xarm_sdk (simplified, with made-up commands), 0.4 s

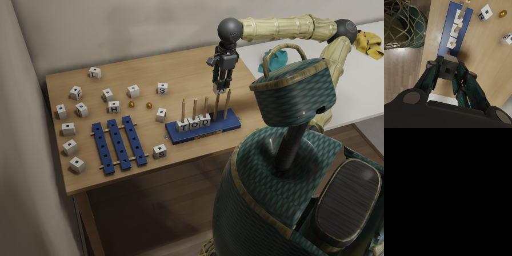R 448 -338 259, 1 1 -100, 85 -53 0, 31. Base. Camera -58 623 1178, 36 -56 -75, -80 -60 6
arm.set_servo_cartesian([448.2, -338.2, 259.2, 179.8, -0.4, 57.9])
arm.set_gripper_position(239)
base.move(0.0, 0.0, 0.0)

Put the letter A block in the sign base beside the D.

arm.set_servo_cartesian([447.9, -338.7, 250.7, 179.8, -0.5, 58.0])
arm.set_gripper_position(156)
